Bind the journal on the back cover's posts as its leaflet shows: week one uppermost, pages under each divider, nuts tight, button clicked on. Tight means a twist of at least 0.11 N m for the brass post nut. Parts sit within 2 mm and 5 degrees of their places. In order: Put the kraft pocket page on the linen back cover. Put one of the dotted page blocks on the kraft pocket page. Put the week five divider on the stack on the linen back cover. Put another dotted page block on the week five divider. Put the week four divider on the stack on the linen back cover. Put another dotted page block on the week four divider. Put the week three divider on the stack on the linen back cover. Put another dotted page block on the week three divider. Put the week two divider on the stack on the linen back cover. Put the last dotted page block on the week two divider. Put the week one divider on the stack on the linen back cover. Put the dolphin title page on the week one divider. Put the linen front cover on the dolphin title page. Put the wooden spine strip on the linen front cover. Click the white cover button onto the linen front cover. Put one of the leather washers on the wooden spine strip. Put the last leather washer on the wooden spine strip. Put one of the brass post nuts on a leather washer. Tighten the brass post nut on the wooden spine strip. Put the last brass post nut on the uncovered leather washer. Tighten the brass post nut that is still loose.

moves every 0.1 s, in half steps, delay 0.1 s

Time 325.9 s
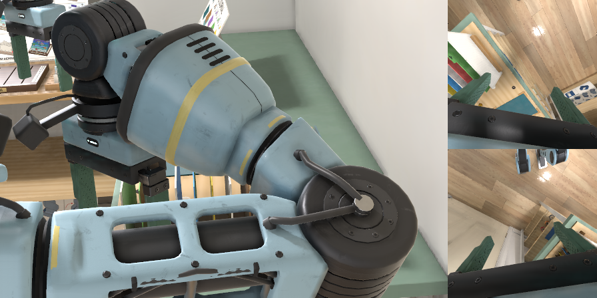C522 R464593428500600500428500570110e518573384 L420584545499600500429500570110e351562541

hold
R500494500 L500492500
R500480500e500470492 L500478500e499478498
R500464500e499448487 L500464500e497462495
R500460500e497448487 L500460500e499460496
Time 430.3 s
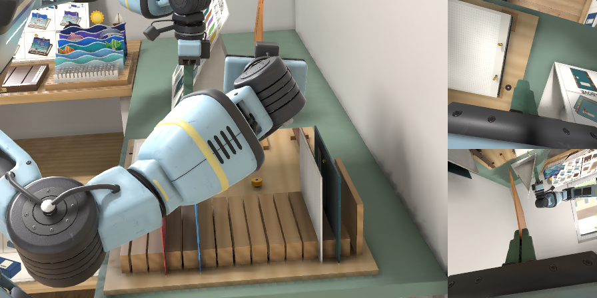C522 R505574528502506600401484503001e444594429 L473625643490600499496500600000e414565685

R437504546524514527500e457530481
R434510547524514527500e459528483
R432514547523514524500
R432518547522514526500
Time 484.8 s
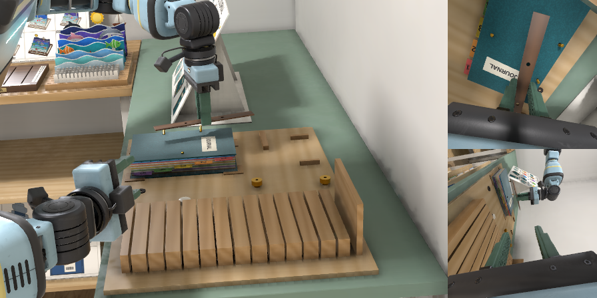C522 R456616519532508594491401511045e388600409 L478633620500600500483500599021e426570678

L454512509500520500500
L476508506
L493502502
hold
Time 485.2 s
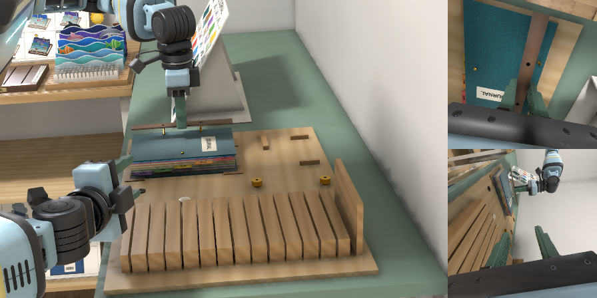C522 R455616519532508594491401511045e388600409 L469635622500600500496500600021e421570681

hold
L500502515
L499504527
L499506527
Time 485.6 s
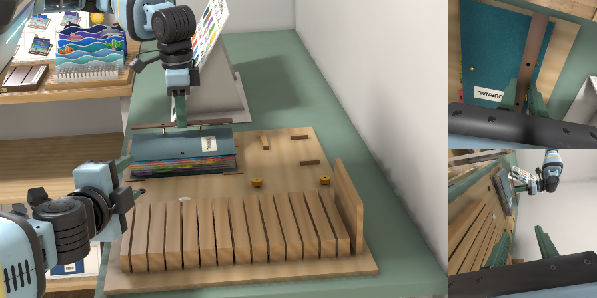C522 R456616519532508594491401511045e388600409 L469635624500600500496500600021e419570682

L499508518
L501510511
L501512504
L500512502
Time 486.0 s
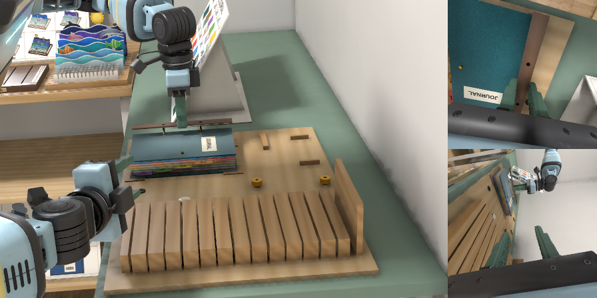C522 R456616519532508594491401511045e388600409 L469637627500600500496500600021e418570683

L500514500
L500512500
L500510500
L500510500
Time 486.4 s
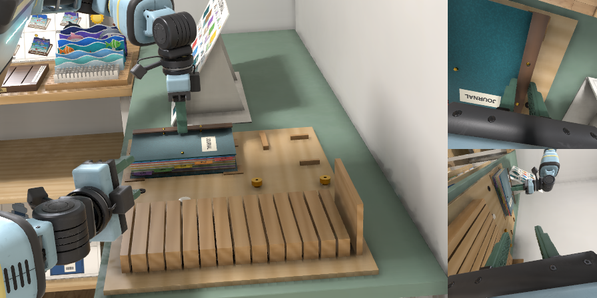C522 R456616519532508594491401511045e388600409 L469640627500600500496500600021e418571682

L500510500
L500506500
hold
L500502500
hold
L500502500500500500515
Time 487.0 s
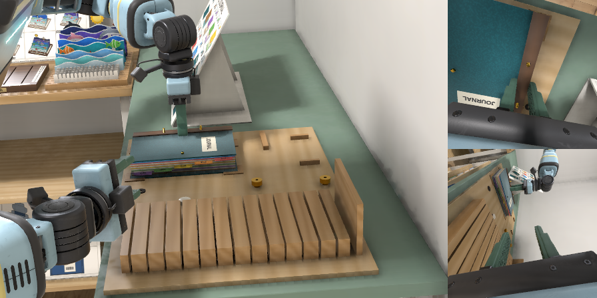C522 R456616519532508594491401511045e388600409 L469641627500600500496500600021e418572682

L500502500500500500511
hold
hold
L500496498
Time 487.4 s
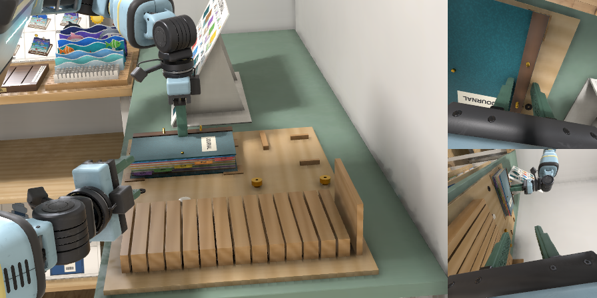C522 R456616519532508594491401511045e388600409 L469641627500600500496500600032e418572682

L501468496
L501442488
L500456452e533488486
L502484412e565504465
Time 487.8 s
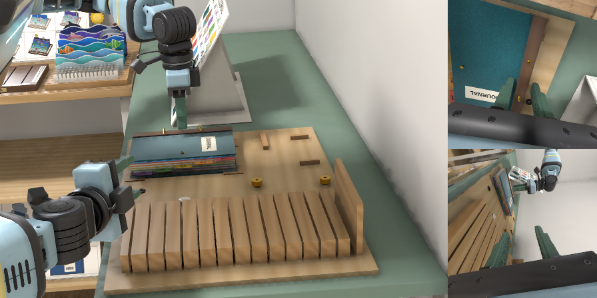C522 R456616519532508594491401511045e388600409 L470633625500600500496500600032e421569681

L505498392e581516448
L503502389
L503502389
L503500391
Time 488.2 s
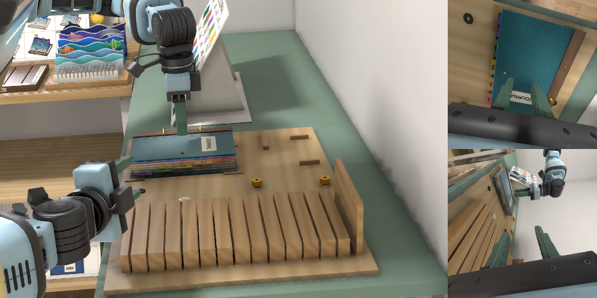C522 R456616519532508594491401511045e388600409 L471633602500600500496500600032e439574668

L503500389e570516419
L503502389e565512413
L503502389e559514408
L502504393e550514408
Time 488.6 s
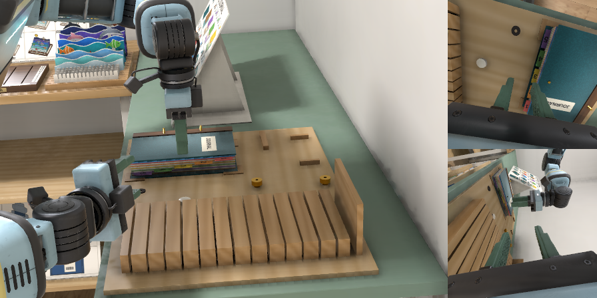C522 R456616519532508594491401511045e388600409 L472633578500600501496499600032e454577649

L500516409e535518418
L501530432e520522437
L501524463e508514467
hold
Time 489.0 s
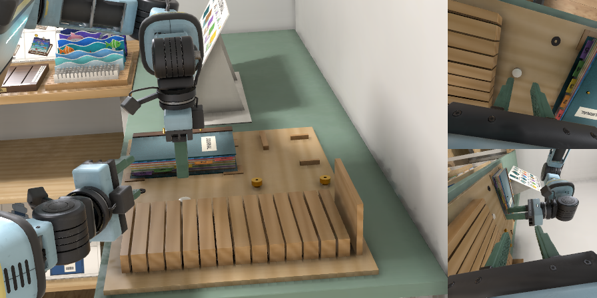C522 R456616519532508594491401511045e388600409 L473637560500600501496499600032e460581635

L500500500
hold
L500504500
L498532500
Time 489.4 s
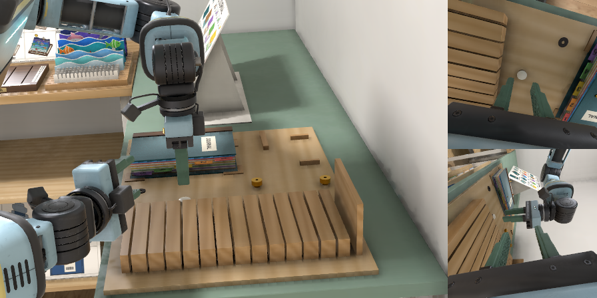C522 R456616519532508594491401511045e388600409 L473638559500600500496500600032e459581635

L496558499
L499554498
L500536498
L500516500
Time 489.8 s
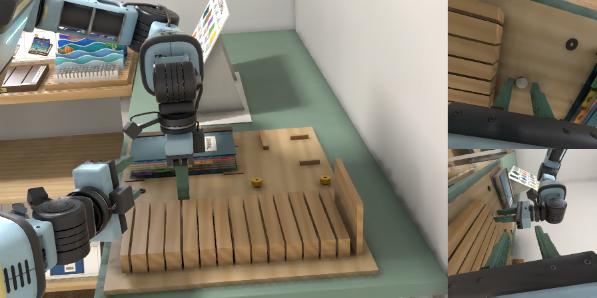C522 R456616519532508594491401511045e388600409 L472648559500600500496500600032e458586634

hold
L500500500
L500500500500500500468
hold
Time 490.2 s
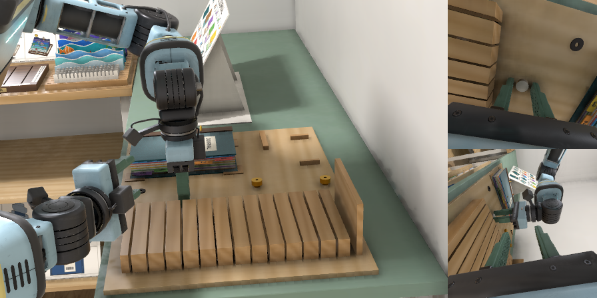C522 R456616519532508594491401511045e388600409 L472649559500600500496500600032e458587634

hold
hold
hold
hold
L500466500
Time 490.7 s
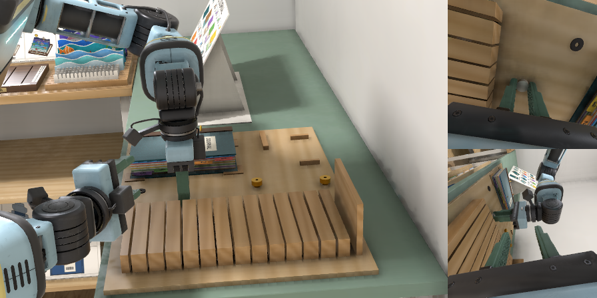C522 R456616519532508594491401511045e388600409 L472649559500600500496500600021e458587634

L500432502e511464507
L500420508e511456513
L500432525e502462525
R500500500 L499458560e483474558
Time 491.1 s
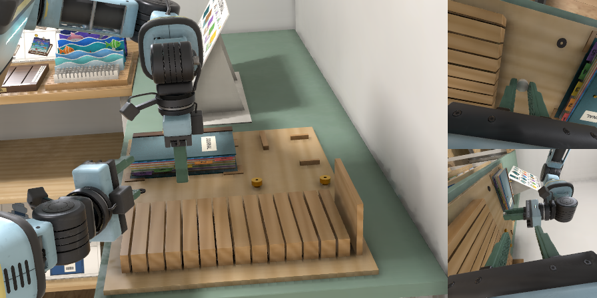C522 R456616519532508594491401511045e388600409 L472634562500600500496500600021e459579637

L499484595e463484588
L499498609e450488599
L500500612500500500500e440486596
L500500612e434484590
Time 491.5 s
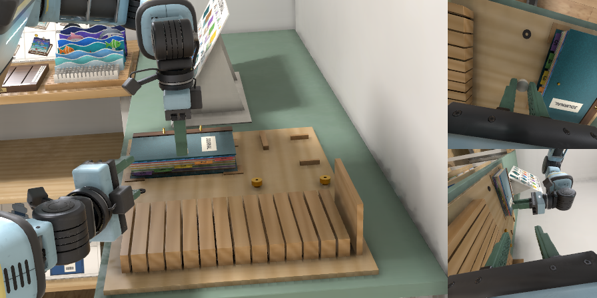C522 R456616519532508594491401511045e388600409 L472632584500600500496500600021e448575657

L499500603e435484578
L498500564
L499500520
hold
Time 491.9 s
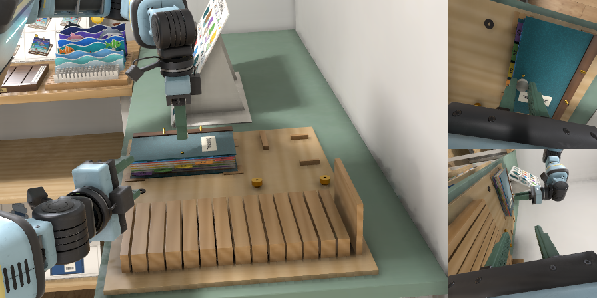C522 R455616519532508594491401511045e388600409 L471632598500600500496500600021e439573668

L500500498
L500502500
L498514501
L496528501
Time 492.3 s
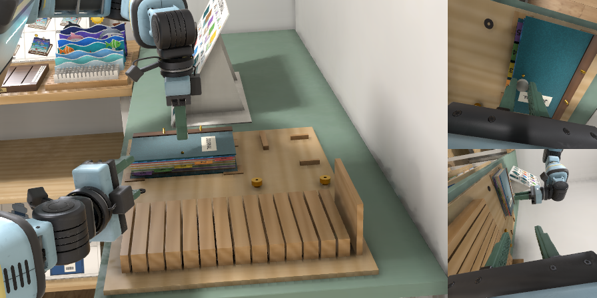C522 R455616519532508594491401511045e388600409 L471633598500600500496500600021e439574668

L498532501
L498530501
L500524500
L500518500
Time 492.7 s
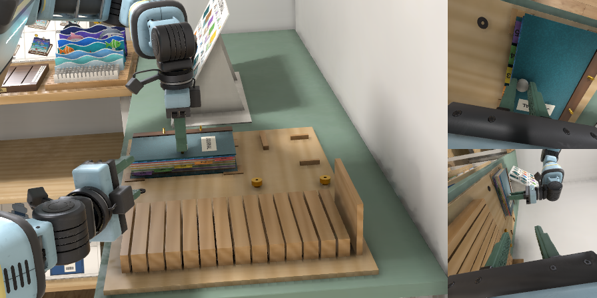C522 R456616519532508594491401511045e388600409 L470639598500600500496500600021e438577668

L500516500
L500514500
L500516500
L500516500
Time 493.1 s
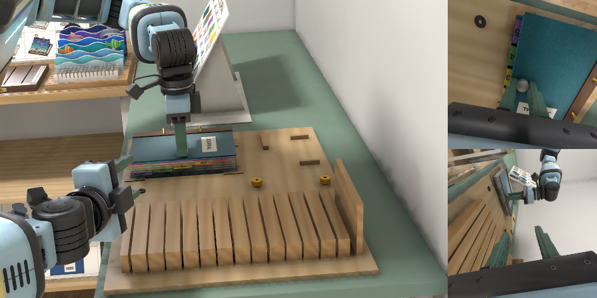C522 R455616519532508594491401511045e388600409 L470641598500600500496500600021e438578668

L500516500
hold
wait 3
L500508500
L500500502
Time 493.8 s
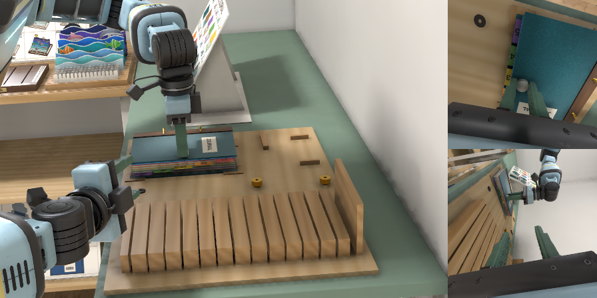C522 R455616519532508594491401511045e388600409 L470641598500600500496500600021e438578667

L500494500
L498490500
hold
hold
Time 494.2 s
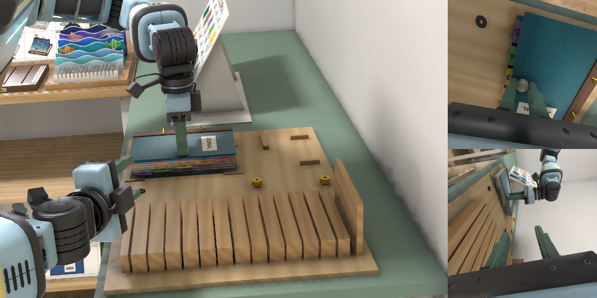C522 R456616519532508594491401511045e388600409 L470639598500600500496500600021e438577668

L502498500
hold
hold
hold
